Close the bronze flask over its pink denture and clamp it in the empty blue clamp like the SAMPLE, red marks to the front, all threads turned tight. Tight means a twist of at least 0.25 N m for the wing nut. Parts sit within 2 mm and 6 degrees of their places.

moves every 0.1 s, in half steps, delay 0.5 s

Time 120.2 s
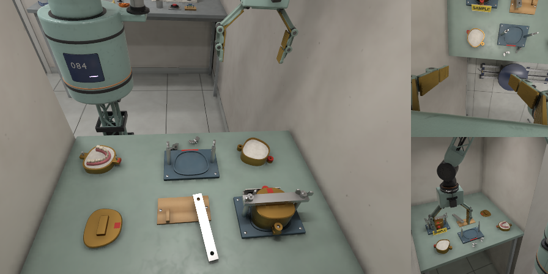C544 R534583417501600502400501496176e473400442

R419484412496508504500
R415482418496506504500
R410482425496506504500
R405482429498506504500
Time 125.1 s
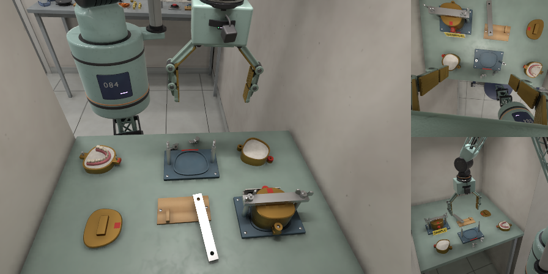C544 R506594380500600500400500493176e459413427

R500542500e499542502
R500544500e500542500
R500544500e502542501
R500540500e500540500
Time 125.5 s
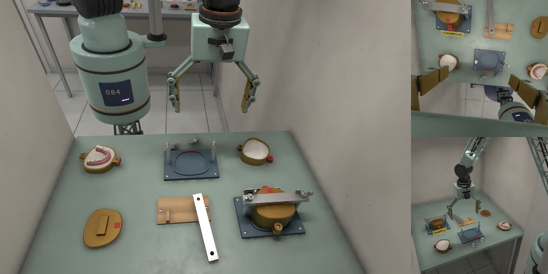C544 R506603380500600500400500493176e459422427

R500536500e499538502
R500532500e496536505
R500522500e493528508
hold
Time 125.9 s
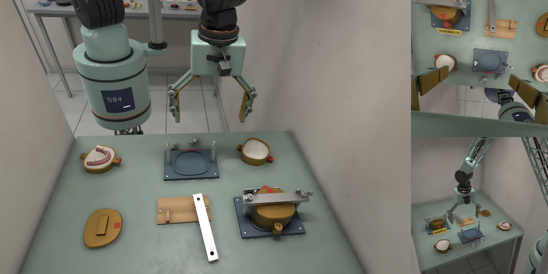C544 R506613380500600500400500493176e459431427

hold
hold
hold
hold
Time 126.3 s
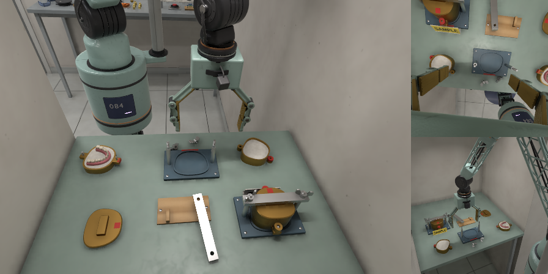C544 R506620380500600500400500493176e459439428

R500470500
R500436500
R493404502500502500500
R484400499500506500491
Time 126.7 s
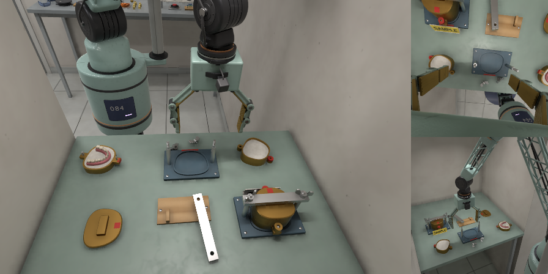C544 R506620380500600500400500493176e458439428

R446426497502508501500
R411470496501508503500
R393516492501508503500
R391544493501508503500
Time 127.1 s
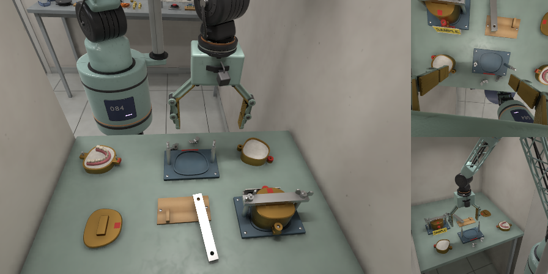C544 R506611380500600500400500493176e451434435

R391560491501506503500
R391560493501506504491
R392558496499506504500
R390560495499506504500
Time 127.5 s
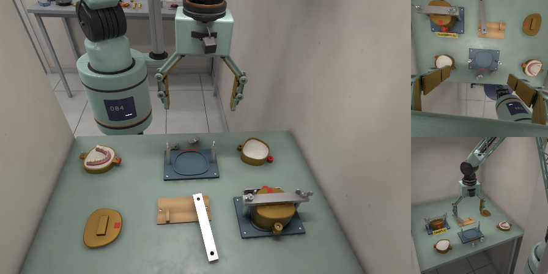C544 R492599379501600499400501499167e438428441

R390558495498506506500
R392558496498506506489
R392560496498506506500
R390560495498506506500
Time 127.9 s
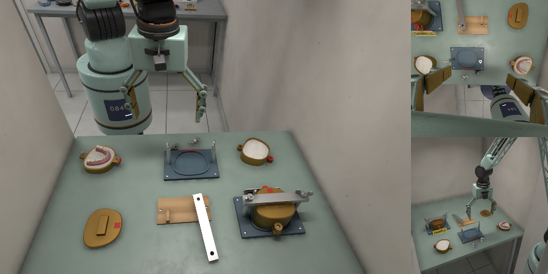C544 R466612378502600501400502504158e432429434

R396554495498506506500
R406550496498506506500
R425542498
R444530498497502508500
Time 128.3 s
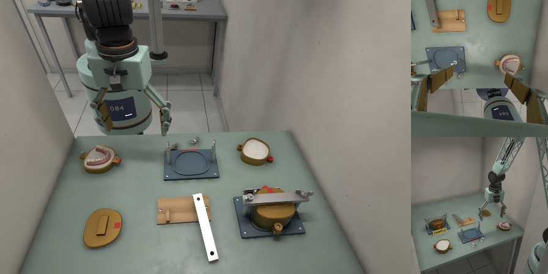C544 R446623377503600501400502508147e425433421

R464518501
R481510500500502506500
hold
hold
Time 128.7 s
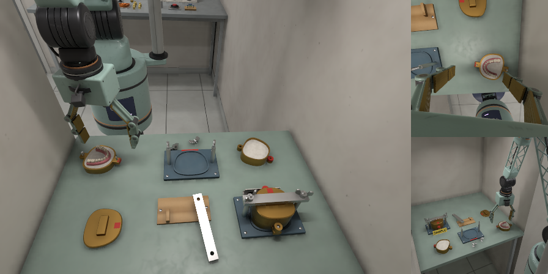C544 R425635376503600501401503512147e415438408

hold
R500520500500500500500
R500540500
R498546499
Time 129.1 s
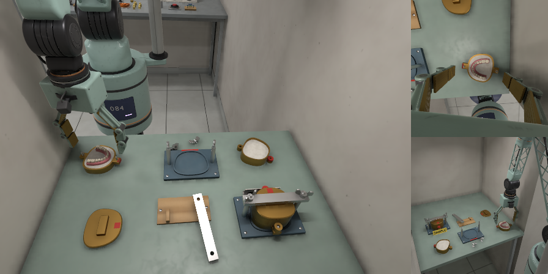C544 R419638376501600500401501513147e414439405

R499538502
R500532500
R500530500498500499473
R500516500
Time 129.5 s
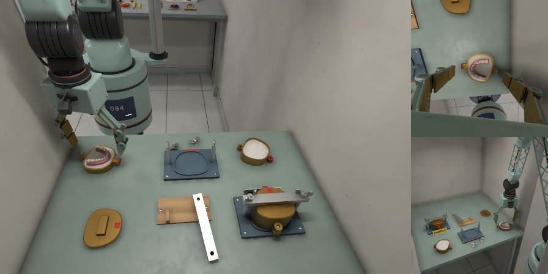C544 R419641376500600500401500513147e415443400

hold
R499498502500500500500
hold
R500500500
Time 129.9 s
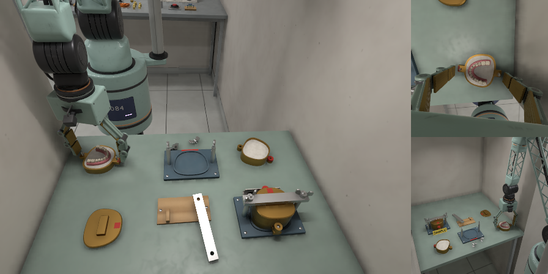C544 R419649376500600500401500513147e416449391

hold
hold
R500466500
R500430500500496500500
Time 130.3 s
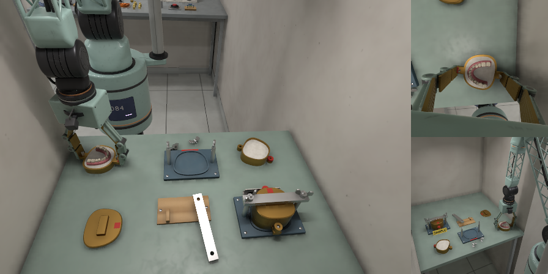C544 R419651376500600500401500513133e416449391

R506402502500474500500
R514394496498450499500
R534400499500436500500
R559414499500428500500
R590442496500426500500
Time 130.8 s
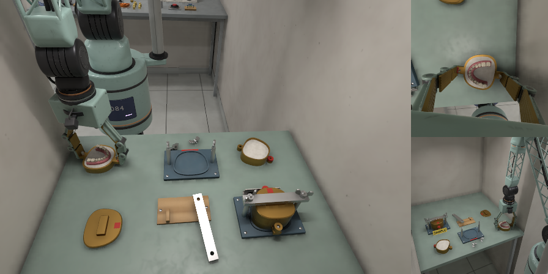C544 R419646376500600501401500513133e415444399

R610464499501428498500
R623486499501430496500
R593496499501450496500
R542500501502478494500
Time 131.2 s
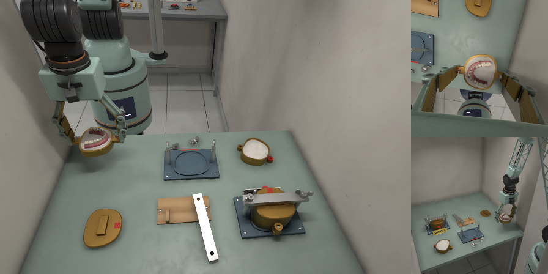C544 R426623375499600500406499467133e416431423

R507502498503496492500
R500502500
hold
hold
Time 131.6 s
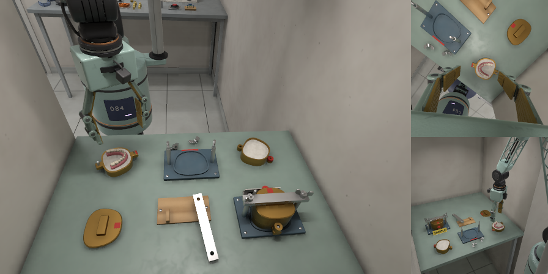C544 R448618375497600499432497427120e427430429

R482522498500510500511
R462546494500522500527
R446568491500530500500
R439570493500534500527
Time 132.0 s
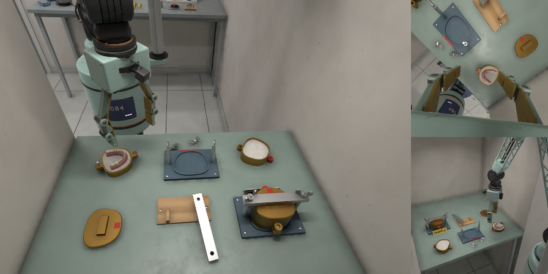C544 R449618375499600500433500425120e427430428

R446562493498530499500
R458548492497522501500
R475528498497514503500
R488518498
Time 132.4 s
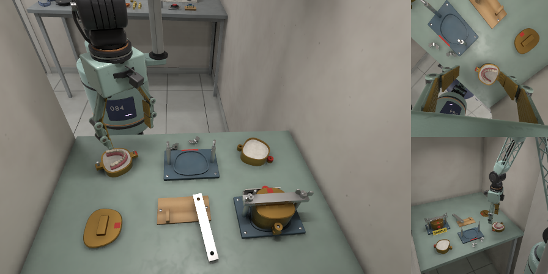C544 R444625374500600501426500433139e426434418

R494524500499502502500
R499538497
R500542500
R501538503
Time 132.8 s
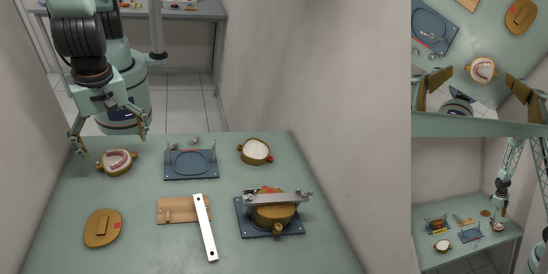C544 R433637373501600501414501449158e423440406

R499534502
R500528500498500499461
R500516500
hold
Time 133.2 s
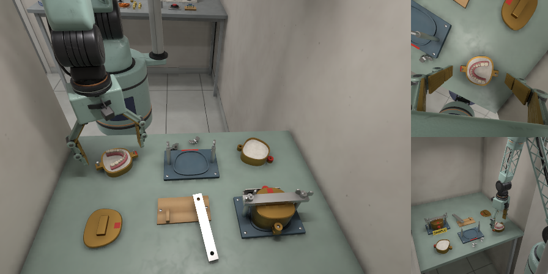C544 R432644372500600501413501451158e425445398

hold
hold
hold
hold
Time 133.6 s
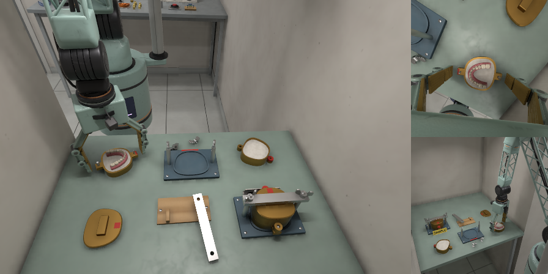C544 R432651373500600500413500451158e427450392

hold
hold
hold
R498468499
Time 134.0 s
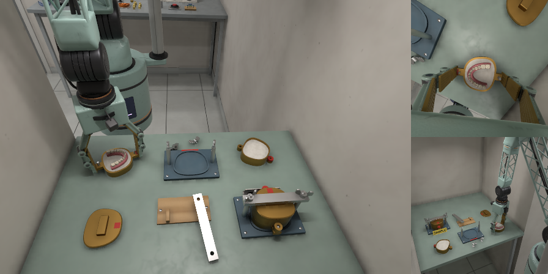C544 R432651373500600500413500451133e427450392

R501432498500496500500
R506400502500478500500
R515390501500460500500
R543392504500448500500
R577408502500440500500
R606440504500440500500
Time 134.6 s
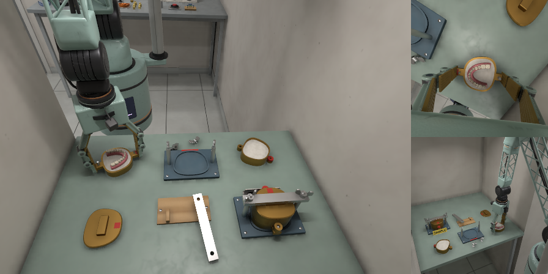C544 R432646373500600500413500451133e425445399

R621466502501444498500
R629480505501448496500
R631484505502450494500
R631484505503450492500
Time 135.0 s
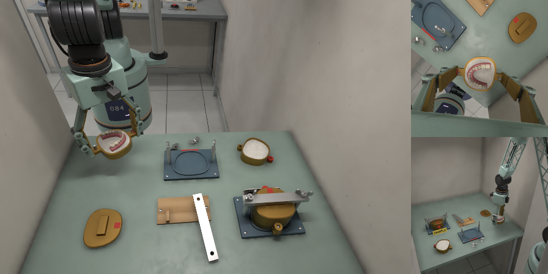C544 R439624373500600500433500426133e424432423

R625486505503452492500
R606496506502456494500
R581510504500462494500
R546518502500476494500
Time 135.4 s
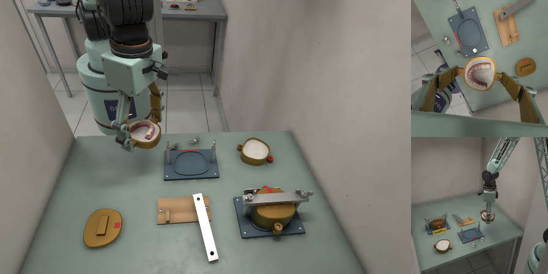C544 R468616374497600500474499404133e437432428

R518516502
R504508501
hold
R500498500501500498500
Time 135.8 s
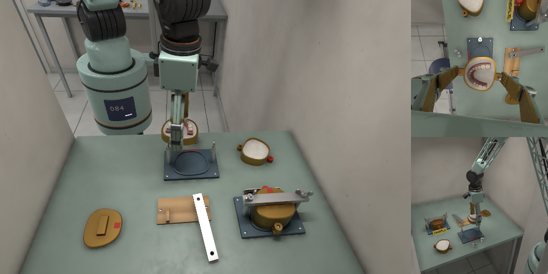C544 R489615374497600500503500400133e449436428

R500496500
hold
R500498500
R500522500
